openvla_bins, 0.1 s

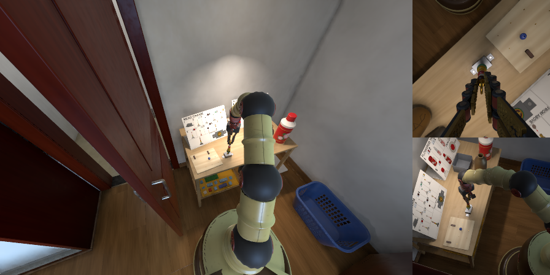R 190 28 1070, 0 68 73, -95 -23 22, 12. Camera 1001, 0 -68 -74

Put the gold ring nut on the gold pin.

128 128 128 128 154 156 1
